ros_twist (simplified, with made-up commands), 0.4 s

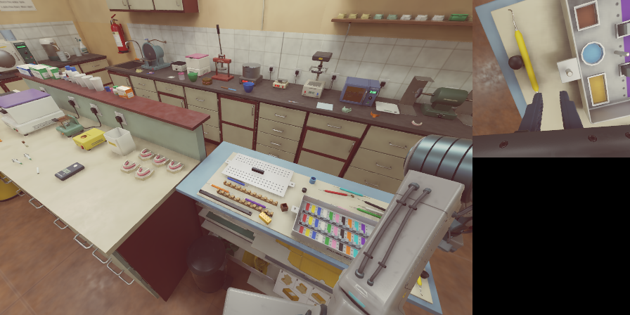R 409 -402 70, 0 0 -100, 47 88 0, 23. Base. Camera 8 165 725, 75 14 -64, 18 -98 0

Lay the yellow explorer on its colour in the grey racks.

twist: {linear: {x: -0.048, y: -0.010, z: 0.004}, angular: {x: 0.00, y: 0.00, z: -1.24}}
gripper: {position: 0.101}
cmd_vel: {linear: {x: 0.000, y: 0.000}, angular: {z: 0.000}}
